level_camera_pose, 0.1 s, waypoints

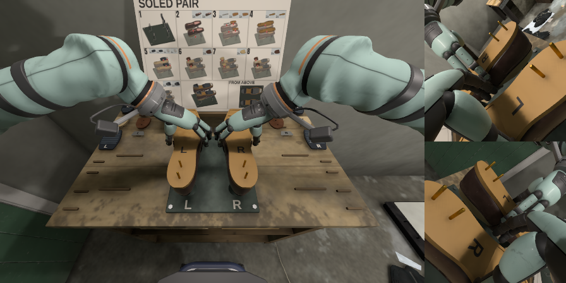R 61 263 218, 0 99 14, -100 -1 1, 72, tips 13 -4 105, 18 80 105, 3 81 106. L -58 265 220, 2 100 7, -100 2 0, 78, tips 13 8 104, 18 -82 105, 3 -82 105. Base. Head 0 33. Camera 416, 0 77 64, 100 0 0
R515566304500599514400499501072t500500500i500500500m500500500 L485566305502600507400502500078t500500500i500500500m500500500 B500500500 E500500

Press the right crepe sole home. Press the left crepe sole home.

R515566304500599514400499501070t500503500 L485566305502600507400502500073t500495501 E499499
